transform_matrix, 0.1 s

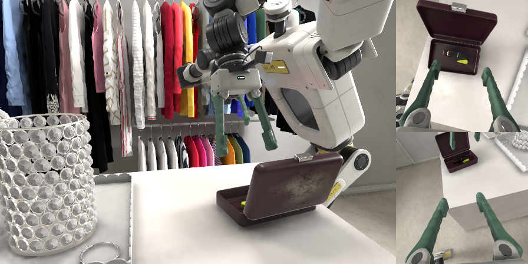R 431 283 1037, 9 81 -57, 99 -11 0, 70. L 506 581 1035, -7 39 -92, 99 17 0, 102. Camera 731 1118 1193, -21 -95 -22, -98 22 0
right matrix: 0.058 0.994 0.091 0.431 0.571 -0.107 0.814 0.283 0.819 0.005 -0.573 1.037; gripper: 0.070
left matrix: -0.152 0.986 -0.066 0.506 0.908 0.165 0.385 0.581 0.391 -0.001 -0.921 1.035; gripper: 0.102

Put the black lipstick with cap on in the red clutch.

done
